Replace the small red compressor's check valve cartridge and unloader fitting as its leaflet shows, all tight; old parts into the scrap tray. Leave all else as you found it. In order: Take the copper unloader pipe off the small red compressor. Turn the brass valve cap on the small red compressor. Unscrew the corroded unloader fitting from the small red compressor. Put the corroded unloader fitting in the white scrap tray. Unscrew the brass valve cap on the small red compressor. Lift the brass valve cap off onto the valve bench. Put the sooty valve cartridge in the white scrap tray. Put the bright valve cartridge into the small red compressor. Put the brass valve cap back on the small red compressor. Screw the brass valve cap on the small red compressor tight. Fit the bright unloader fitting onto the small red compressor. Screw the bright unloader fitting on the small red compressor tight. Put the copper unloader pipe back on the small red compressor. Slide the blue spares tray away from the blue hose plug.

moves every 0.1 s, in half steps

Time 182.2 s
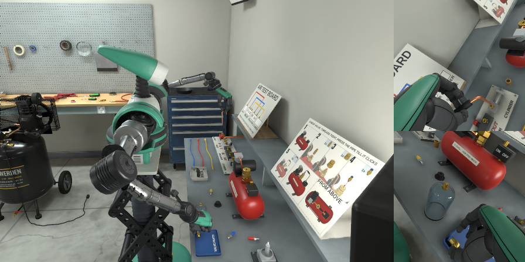C521 R506692454491598515587500549016t515525625i515569626m506543574r490540566l478539559e447585393 L543608616500600500410500544008t516465623i524442625m506442625r490457556l478458551e444581650

R496524502
R497518503
R498514501
R500508500
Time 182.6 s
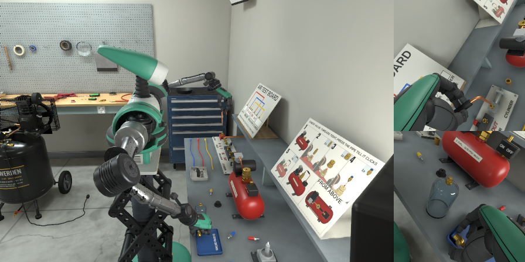C521 R506696455492598516587500549016t515524625i515567625m506543574r490540566l478539559e449587393 L543608616500600500410500544008t516465623i524442625m506442625r490457556l478458551e444581650

hold
Ri500501500
Rt500502500i500495500
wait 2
Ri500493500
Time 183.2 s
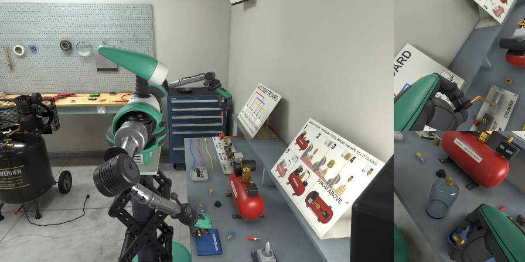C521 R506695455492598516587499549016t515524625i515566626m506543574r490540566l478539559e449587393 L543608616500600500410500544008t516465623i524442625m506442625r490457556l478458551e444581650

Ri501493499
Ri501492499
Ri501491499
hold
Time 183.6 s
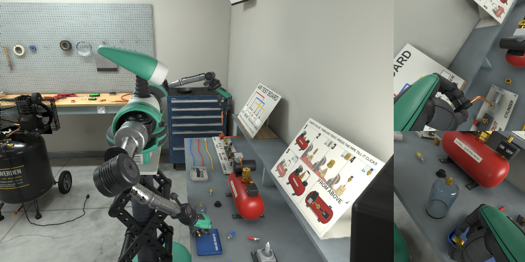C521 R506696455492598516587499549012t515524625i516559626m506543574r490540566l478539559e449587393 L543608616500600500410500544008t516465623i524442625m506442625r490457556l478458551e444581650

Ri501494500
Ri501493499 Lt499488496
Ri501493499
Rt501510498i501493498r500500499
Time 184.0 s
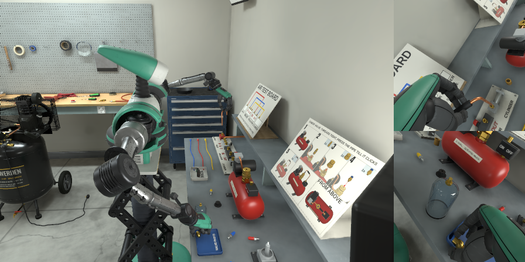C521 R506695455492598516587499549011t515524625i516556626m506543574r490540566l478539559e449587393 L543608616500600500410500544008t515465623i524442625m506442625r490457556l478458551e444581650

Rt501515496i502489495m500500497r500500497l501501498
Rt502519495i503485494
Rt501518495i503485494m500500497r500500497l501501497
Rm500500497r500500497
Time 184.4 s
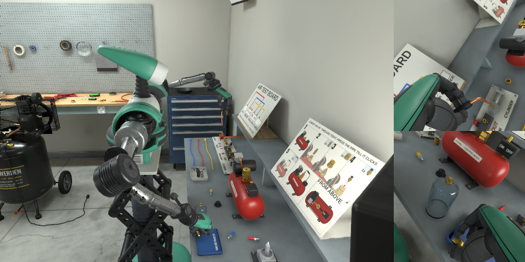C521 R506696455492598516587499549008t516526625i517555626m506543571r490540563l479540557e449587393 L543608616500600500410500544008t515465623i524442625m506442625r490457556l478458551e444581650

Rm500500497l500500498
Rm500500497r500500497l500500498
hold
R497502499m500500497r500501497l500501498
R497496499
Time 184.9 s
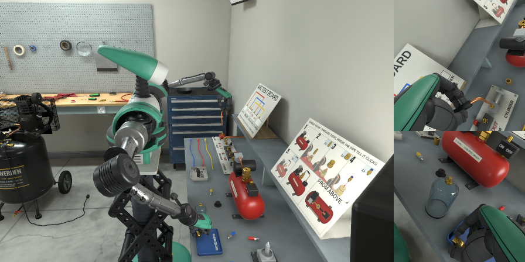C521 R506696454492598515587499549008t516526625i517555626m506543567r490540559l478540554e449587393 L543608616500600500410500544008t515465623i524442625m506442625r490457556l478458551e444581650

R498488501m500500497r500501498l500501498 Lt501487496
R501476502t500514497i501488495m500501498r500501498l500501498
R501468502t502512498i501489496m500501498l500501498
R498470501t504513497i501488495r500501499
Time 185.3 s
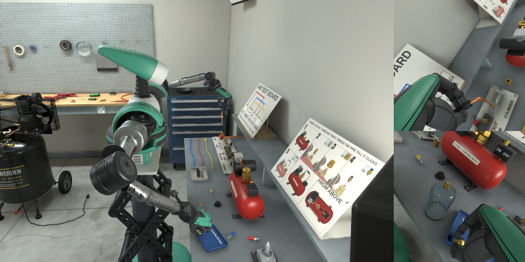C521 R505692454491598515587500549007t513527624i517554625m506544564r490541557l478542552e447585393 L543608616500600500410500544008t515465624i524442625m506442625r490457556l478458551e444581650

R500478500t504515496i502488495m500501499r500501499
R500488500t504516496i502487495r500502499
Rt503516496
hold
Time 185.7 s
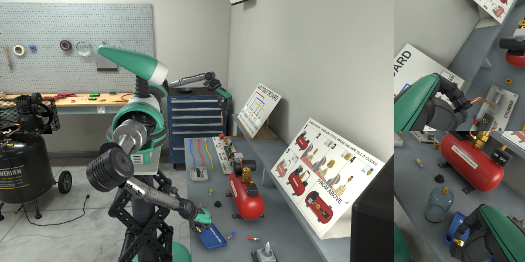C521 R505689454491598515587500549007t515528625i517554625m506545563r490543556l478542551e445583393 L543608616500600500410500544008t515465624i524442625m506442625r490457556l478458551e444581650

Rt503515496
Ri502486494
hold
hold
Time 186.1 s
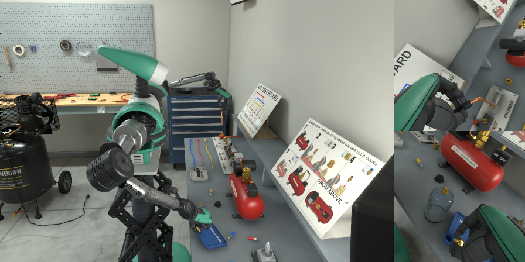C521 R505689454491598515587500549007t515528625i517554625m506545563r490543556l478542551e445583393 L543608616500600500410500544008t515465624i524442625m506442625r490457556l478458551e444581650

hold
hold
Ri501487495 Lt502487496
hold
hold
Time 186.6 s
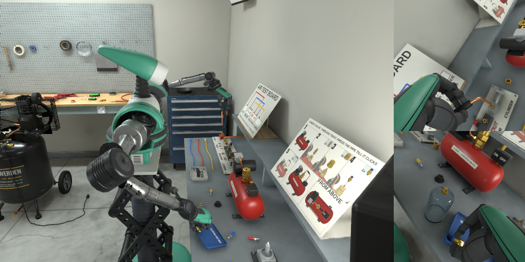C521 R505689454491598515587500549007t515528625i516555625m506545563r490543556l478542551e445583393 L543608616500600500410500544008t515465624i524442625m506442625r490457556l478458551e444581650

hold
hold
hold
hold
hold
hold
hold
hold
hold
hold
hold
hold
hold
hold
hold
Rt503515496
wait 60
Lt503487495
hold
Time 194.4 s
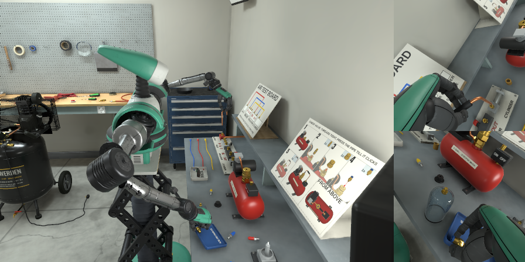C521 R505689454491598515587500549007t515528625i516555625m506545563r490543556l478542551e445583393 L543608616500600500410500544008t516465624i524442625m506442625r490457556l478458551e444581650

Ri502487495
hold
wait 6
Lt501487496
hold
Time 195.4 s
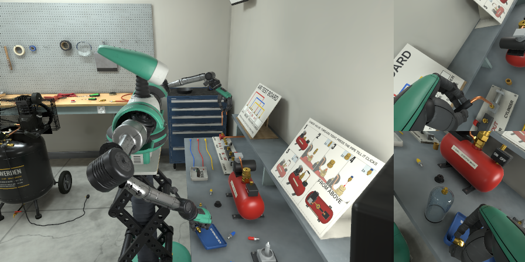C521 R505689454491598515587500549007t515528625i516555625m506545563r490543556l478542551e445583393 L543608616500600500410500544008t516465623i524442625m506442625r490457556l478458551e444581650

hold
hold
hold
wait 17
R503488501
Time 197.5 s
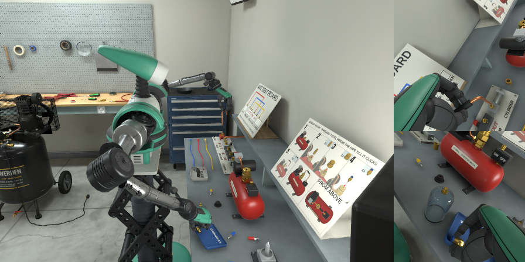C521 R505689454491598515587500549007t515528625i516555625m506545563r490543556l478542551e445583393 L543608616500600500410500544008t516465624i524442625m506442625r490457556l478458551e444581650

R507474506 Lt500487495
R516458515
R527446525
R539436542497502499500
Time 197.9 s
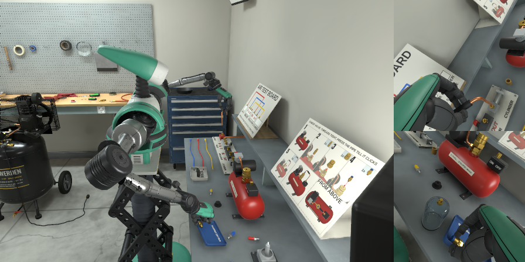C521 R508681457491598515587500549007t516528625i516554625m506545563r490543556l478542551e444581393 L543608616500600500410500544008t515465623i524442625m506442625r490457556l478458551e444581650

R547430555497504499500t501516495i502486495
R553426568497504499500t499506498i501494498
R551426573498504501500t499508498i501492497
R548424577496504506500t498499502i499503502m500498512r500497510l501497509
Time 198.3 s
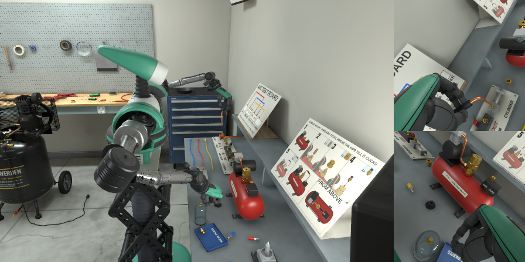C521 R518667470492599514588501547000t516536623i517547623m506545563r490543556l478542551e451583393 L543608616500600500410500544008t515465623i524442625m506442625r490457556l478458551e444581650

R546424578496506511500t498501501
R545422579496504506500t499503501
R534438561499504498500t500505500r500500503
R517468532t500505500
